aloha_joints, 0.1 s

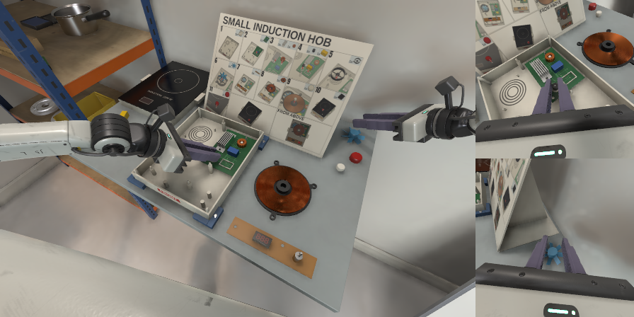R joints 58 44 -58 69 -81 43 -42, 688 -214 70, 56 58 -59, 72 -70 0, 34. L joints 61 71 -87 121 -123 29 16, 480 181 36, 53 -51 -68, -70 -71 -1, 14. Torso joints 349. Base. Head 15 52. Camera 140 19 491, 59 16 -79, 26 -97 0
[1.072, 1.241, -1.512, 2.107, -2.141, 0.498, 0.273, 0.11, 1.006, 0.764, -1.019, 1.199, -1.415, 0.751, -0.730, 0.27, 0.349, 0.000, 0.000, 0.000, 0.261, 0.911]

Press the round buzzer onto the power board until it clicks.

[1.048, 1.217, -1.527, 2.073, -2.152, 0.496, 0.271, 0.00, 1.009, 0.756, -1.020, 1.185, -1.414, 0.756, -0.735, 0.27, 0.348, 0.000, 0.000, 0.000, 0.263, 0.909]
